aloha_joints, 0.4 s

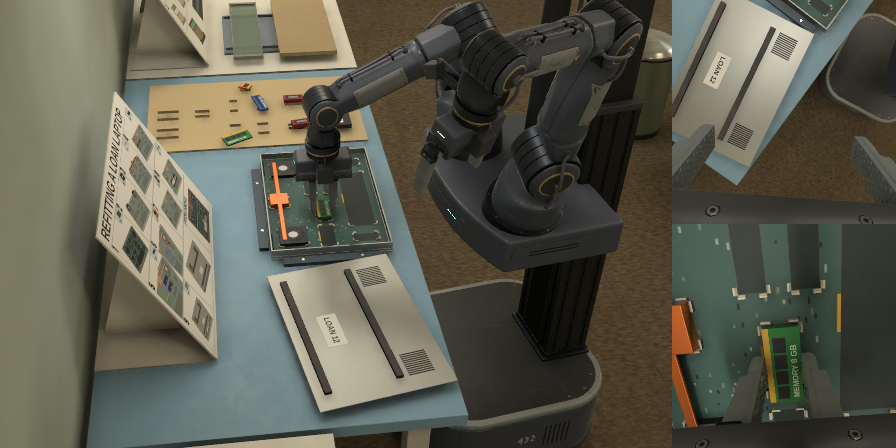R joints -70 71 -66 88 47 67 97, 457 39 812, -1 0 -100, -99 15 1, 27. L joints -2 1 -27 69 -1 102 -94, 359 412 1113, 11 -26 -96, -92 -39 0, 110. Torso joints 402. Base. Camera 866 1501 1907, -23 -76 -60, -96 28 1
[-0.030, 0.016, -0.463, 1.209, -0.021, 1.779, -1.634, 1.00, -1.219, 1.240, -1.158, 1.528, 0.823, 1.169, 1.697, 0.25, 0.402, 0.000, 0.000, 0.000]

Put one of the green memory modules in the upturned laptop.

[-0.030, 0.015, -0.463, 1.209, -0.022, 1.779, -1.634, 1.00, -1.214, 1.247, -1.150, 1.533, 0.829, 1.155, 1.692, 0.38, 0.402, 0.000, 0.000, 0.000]
